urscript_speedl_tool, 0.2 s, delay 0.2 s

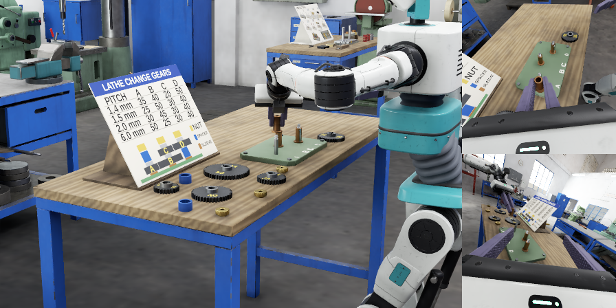R 349 405 2317, -90 7 -44, -44 -22 87, 128. L 135 449 2025, 2 67 74, 100 0 -3, 20. Base. Camera 1441, 0 26 97, 100 0 0

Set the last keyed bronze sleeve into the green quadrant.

speedl(in_tool([0.000, 0.000, 0.000, 0.00, 0.00, 0.00]), a=5) # right
rq_move(0) # right
speedl(in_tool([0.063, 0.001, 0.090, 0.00, 0.00, 0.00]), a=5) # left
rq_move(255) # left
set_base([0.000, 0.000, 0.00])
